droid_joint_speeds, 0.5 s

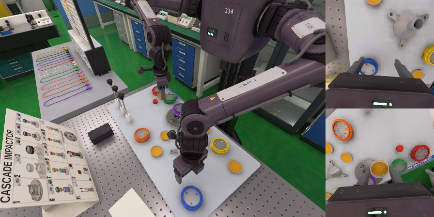R joints 105 25 -113 112 -70 6 21, 410 -70 148, 1 0 -100, -43 -90 0, 54. L joints 100 41 -125 81 -62 12 43, 543 292 79, 0 -1 -100, -100 -4 0, 89. Torso joints 761. Base. Camera 728 465 652, -36 -62 -70, -82 56 -7

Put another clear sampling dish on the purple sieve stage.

[-0.10, -0.53, 0.12, -0.10, -0.01, -0.03, 0.44, 0.60, -0.18, -0.09, 0.06, -0.60, -0.04, 0.16, -0.43, 0.19, -0.001, 0.000, 0.000, 0.000]
